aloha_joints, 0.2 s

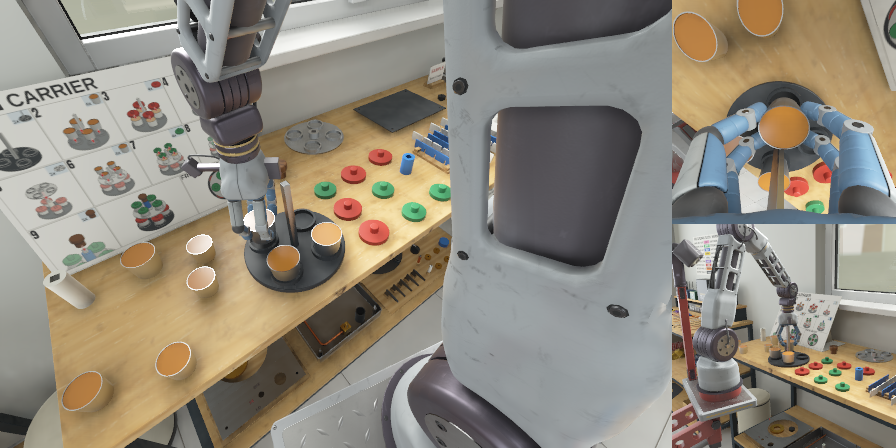R joints -21 13 126 0 42 42, 688 145 71, 0 0 -100, 93 -36 0, 36, tips 19 -26 146, 18 26 146, -18 26 146, -18 -26 146. Torso joints 352. Base. Camera 304 159 462, 62 -26 -74, -39 -92 0
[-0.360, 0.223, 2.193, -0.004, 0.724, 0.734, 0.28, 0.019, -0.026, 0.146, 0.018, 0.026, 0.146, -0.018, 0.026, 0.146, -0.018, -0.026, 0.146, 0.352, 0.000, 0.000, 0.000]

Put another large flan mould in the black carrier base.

[-0.365, 0.238, 2.189, -0.003, 0.713, 0.740, 0.17, 0.019, -0.015, 0.143, 0.018, 0.010, 0.141, -0.018, 0.010, 0.141, -0.018, -0.009, 0.141, 0.352, 0.000, 0.000, 0.000]
